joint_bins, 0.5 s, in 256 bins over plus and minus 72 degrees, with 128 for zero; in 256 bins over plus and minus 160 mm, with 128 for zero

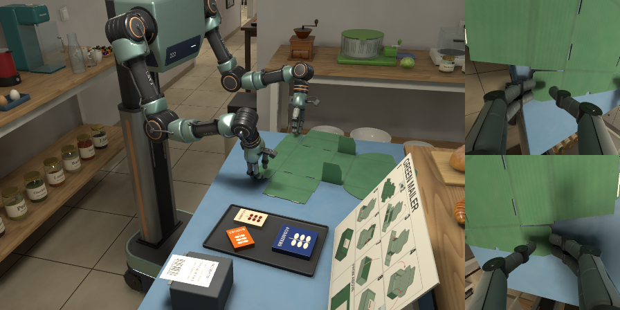R joints 17 5 90 31 -102 103, 521 -170 33, 6 43 -90, -9 -90 -43, 22, tips 0 -19 146, 12 19 147, -12 21 147. L joints 17 6 91 32 -102 103, 519 175 33, 6 -43 -90, 9 -90 43, 22, tips 0 19 146, 12 -19 147, -12 -21 148. Torso joints 764. Base. Camera 979 -1244 734, -41 77 -48, 89 46 -3

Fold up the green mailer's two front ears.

129 128 131 128 125 130 35 128 128 128 128 128 128 128 125 127 129 128 131 128 125 130 35 128 128 128 128 128 128 128 130 127 128 128 128 128
